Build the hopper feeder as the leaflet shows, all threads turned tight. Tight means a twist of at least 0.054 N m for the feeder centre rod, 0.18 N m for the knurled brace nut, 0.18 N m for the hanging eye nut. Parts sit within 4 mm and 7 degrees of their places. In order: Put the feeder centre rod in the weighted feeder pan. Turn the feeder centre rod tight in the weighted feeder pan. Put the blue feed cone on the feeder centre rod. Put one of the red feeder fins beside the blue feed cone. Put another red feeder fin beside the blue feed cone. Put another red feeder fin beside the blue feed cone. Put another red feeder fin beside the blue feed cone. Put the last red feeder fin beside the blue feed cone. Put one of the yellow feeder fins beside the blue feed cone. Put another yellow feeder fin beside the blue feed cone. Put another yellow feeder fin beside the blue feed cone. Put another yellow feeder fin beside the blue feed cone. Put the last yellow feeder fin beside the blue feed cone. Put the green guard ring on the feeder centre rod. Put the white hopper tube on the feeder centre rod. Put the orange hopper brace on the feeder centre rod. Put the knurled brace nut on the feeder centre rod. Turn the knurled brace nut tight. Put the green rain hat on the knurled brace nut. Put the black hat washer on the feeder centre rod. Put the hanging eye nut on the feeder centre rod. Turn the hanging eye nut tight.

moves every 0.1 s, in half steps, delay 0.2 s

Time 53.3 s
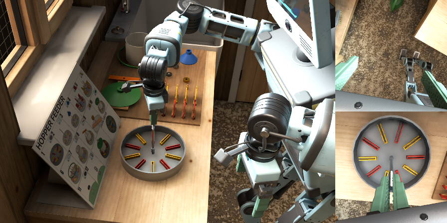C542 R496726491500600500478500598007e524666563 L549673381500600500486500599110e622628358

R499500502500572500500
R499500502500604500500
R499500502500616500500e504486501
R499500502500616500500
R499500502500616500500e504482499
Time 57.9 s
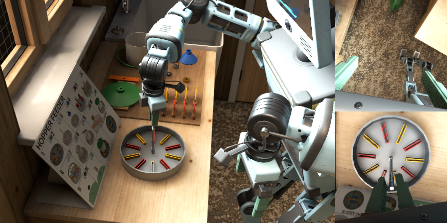C542 R496727492500600500542500409017e527654561 L549673381500600500486501599110e622628358

R500500500499382502500
R500500500501382503500e497514503
R499500502502382501500
R498500499500382500500e497512501
R500502500500384500500
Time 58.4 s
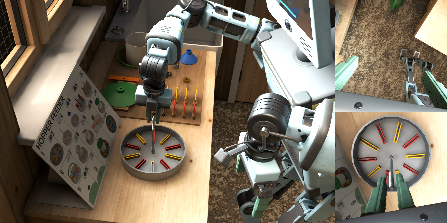C542 R496726492500600500600500496017e525659563 L549673381500600500486500599110e622628358

R500500500499384502500e499508504
R500500500499382502500
R500500500499380502500
R500500500500382500500e497512501
R500500500500382500500
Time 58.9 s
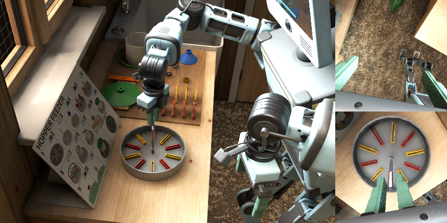C542 R496726492500600500549500587017e525663563 L549673381500600500486501599110e622628358

R500500500500408500483
R500500500499456502500
hold
R499500502500500500500
R499500502500526500500e502492501
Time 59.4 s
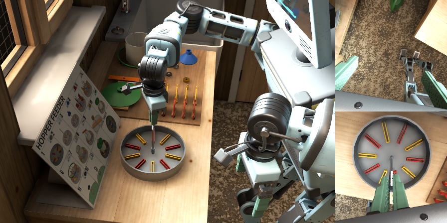C542 R496726491500600500467500594007e524666564 L549673381500600500486500599110e622629358

R499500502500572500500
R499500502500606500500e503486499
R499500502501616498500
R499500502501618498500e503488499
R499500502498618499500
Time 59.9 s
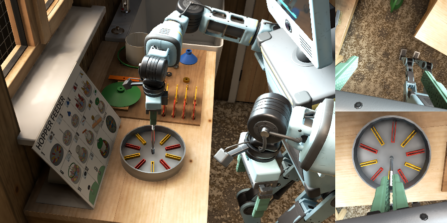C542 R496726491500600500510500600006e524664563 L549673381500600500486500599110e622628358

R499500502498618499500e504484501
R499500502500616500500
R499500502501616498500e505480497
R499500502501616498500
R499500502500616500500
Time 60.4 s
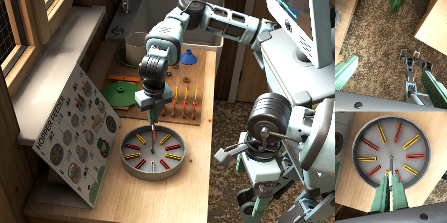C542 R496726491500600500592500538006e525661563 L549673381500600500486500599110e622628358

R499500502500616500500e504482495
R499500502501616498500
R499500502501616498500e506480496
R499500502501616498500
R499500502501616498500e505480491
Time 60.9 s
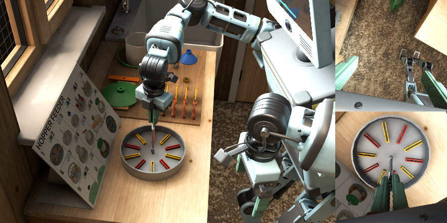C542 R496726491500600500577500436006e526657562 L549673381500600500486500599110e622628358

R499500502501616498500
R499500502501616498500e505478491
R499500502501616498500
R499500502501616498500e509478492
R499500502500616500500
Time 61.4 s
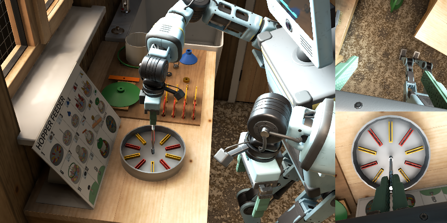C542 R496726491500600500481500402006e527651559 L549673381500600500486501599110e622628358

R499500502500616500500e509474486
R500500500500616500500
R500500500501616498500e510474482
R500500500501590498500
R500500500500544500500
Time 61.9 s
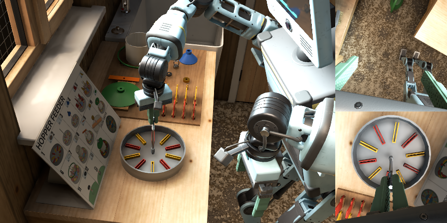C542 R496726492500600500405500470007e529645556 L549672381500600499486501599110e622628358

R500500500500512500500
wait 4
R501500498
hold
hold
R501500498500500500511
